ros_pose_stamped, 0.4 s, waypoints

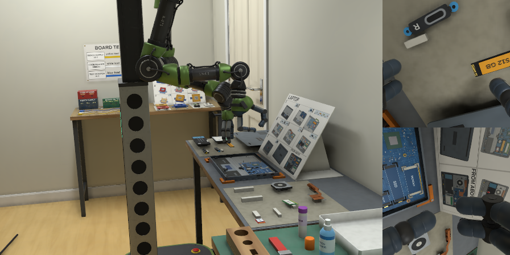R 346 -298 971, 55 -16 -82, 83 5 55, 18, tips 0 -18 129, 12 17 131, -12 17 131. L 322 61 857, 2 -8 -100, 47 88 -6, 90, tips 0 54 145, 12 -53 147, -12 -53 147. Base. Camera -183 -1850 1327, 16 97 -20, 98 -17 -4
right_pose: {position: {x: 0.3465, y: -0.2985, z: 0.9714}, orientation: {x: 0.674, y: 0.675, z: 0.144, w: 0.262}}
right_gripper: {position: 0.0179}
right_thumb: {thumb_x: 0.0000, thumb_y: -0.0180, thumb_z: 0.1294}
right_index: {index_x: 0.0115, index_y: 0.0170, index_z: 0.1310}
right_middle: {middle_x: -0.0115, middle_y: 0.0171, middle_z: 0.1309}
left_pose: {position: {x: 0.3220, y: 0.0612, z: 0.8566}, orientation: {x: 0.240, y: 0.970, z: -0.036, w: 0.018}}
left_gripper: {position: 0.0897}
left_thumb: {thumb_x: 0.0000, thumb_y: 0.0537, thumb_z: 0.1455}
left_index: {index_x: 0.0115, index_y: -0.0530, index_z: 0.1466}
left_middle: {middle_x: -0.0115, middle_y: -0.0530, middle_z: 0.1466}
base: {forward: 0.0000, left: 0.0000, turn_left: 0.000}

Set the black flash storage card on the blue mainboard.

right_pose: {position: {x: 0.3467, y: -0.2984, z: 0.9713}, orientation: {x: 0.674, y: 0.675, z: 0.144, w: 0.262}}
right_gripper: {position: 0.0185}
right_thumb: {thumb_x: 0.0000, thumb_y: -0.0188, thumb_z: 0.1302}
right_index: {index_x: 0.0115, index_y: 0.0177, index_z: 0.1304}
right_middle: {middle_x: -0.0115, middle_y: 0.0169, middle_z: 0.1308}
left_pose: {position: {x: 0.3285, y: 0.0831, z: 0.8698}, orientation: {x: 0.400, y: 0.915, z: -0.009, w: 0.054}}
left_gripper: {position: 0.0504}
left_thumb: {thumb_x: 0.0000, thumb_y: 0.0326, thumb_z: 0.1302}
left_index: {index_x: 0.0115, index_y: -0.0324, index_z: 0.1318}
left_middle: {middle_x: -0.0115, middle_y: -0.0324, middle_z: 0.1318}
base: {forward: -0.0001, left: 0.0000, turn_left: 0.000}
